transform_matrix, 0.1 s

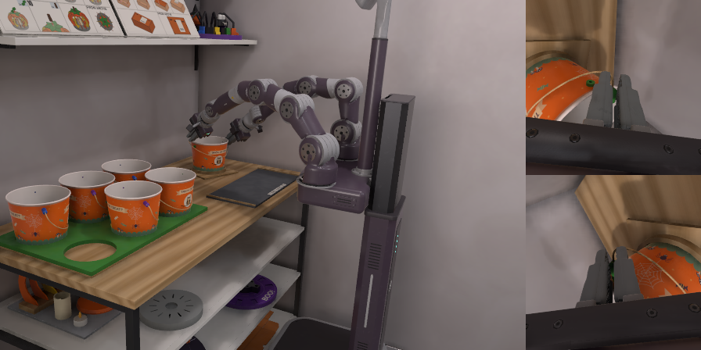R 625 -286 129, 72 -21 -66, -59 32 -74, 10. L 695 -79 175, 67 -33 -66, 65 -17 74, 10. Base. Camera -344 1665 628, 36 -89 -29, -92 -39 6
right matrix: -0.371 -0.587 0.720 0.625 -0.922 0.323 -0.211 -0.286 -0.108 -0.742 -0.661 0.129; gripper: 0.010
left matrix: 0.359 0.650 0.670 0.695 0.928 -0.170 -0.332 -0.079 -0.102 0.740 -0.664 0.175; gripper: 0.010
base: 0.000 0.000 0.000

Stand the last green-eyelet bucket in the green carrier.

right matrix: -0.370 -0.590 0.718 0.625 -0.923 0.322 -0.211 -0.286 -0.106 -0.741 -0.663 0.128; gripper: 0.000
left matrix: 0.368 0.648 0.667 0.699 0.924 -0.174 -0.340 -0.076 -0.104 0.741 -0.663 0.145; gripper: 0.000
